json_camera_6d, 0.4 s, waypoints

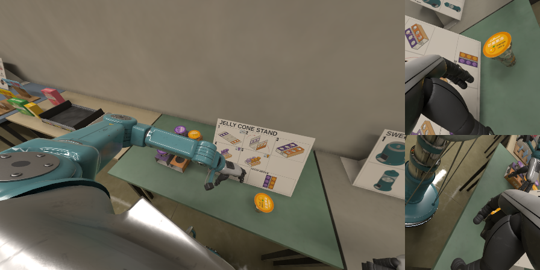R 423 326 300, 13 74 66, -89 -21 40, 42, tips 15 8 118, 15 86 118, 6 44 74. L 111 195 568, 0 70 71, -99 12 -12, 93, tips 15 7 124, 21 -101 125, 4 -100 125. Base. Head 33 45. Camera 676, 0 -70 -71
{"right": {"position": [0.423, 0.326, 0.300], "rotation": [-0.433, 0.642, -0.633, -0.893, -0.207, 0.400], "gripper": 0.042, "thumb": [0.015, 0.008, 0.118], "index": [0.015, 0.086, 0.118], "middle": [0.006, 0.044, 0.074]}, "left": {"position": [0.111, 0.195, 0.568], "rotation": [0.172, 0.701, -0.692, -0.985, 0.120, -0.124], "gripper": 0.093, "thumb": [0.015, 0.007, 0.124], "index": [0.021, -0.101, 0.125], "middle": [0.004, -0.100, 0.125]}, "base": [0.000, 0.000, 0.000], "head": [0.568, 0.789]}

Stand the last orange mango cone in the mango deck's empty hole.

{"right": {"position": [0.422, 0.326, 0.300], "rotation": [-0.433, 0.642, -0.633, -0.893, -0.208, 0.400], "gripper": 0.042, "thumb": [0.015, 0.008, 0.118], "index": [0.015, 0.086, 0.118], "middle": [0.006, 0.044, 0.075]}, "left": {"position": [0.254, 0.253, 0.533], "rotation": [0.172, 0.702, -0.692, -0.985, 0.121, -0.122], "gripper": 0.092, "thumb": [0.015, 0.007, 0.124], "index": [0.021, -0.101, 0.125], "middle": [0.004, -0.100, 0.125]}, "base": [0.000, 0.000, 0.000], "head": [0.568, 0.789]}
